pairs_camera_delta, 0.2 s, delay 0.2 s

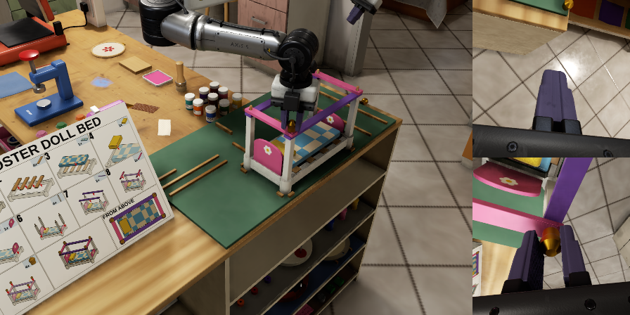R 127 -82 1040, 0 79 62, 96 17 -21, 21. L 400 -477 1580, -55 79 27, -67 -61 42, 0. Base. Camera 817, 1 -78 -63

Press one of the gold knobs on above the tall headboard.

R: position x=+0 y=+4 z=+3 grip=-21 | L: position x=+0 y=+0 z=+0 grip=+1 | base forward=+0 left=+0 turn_left=+0.0
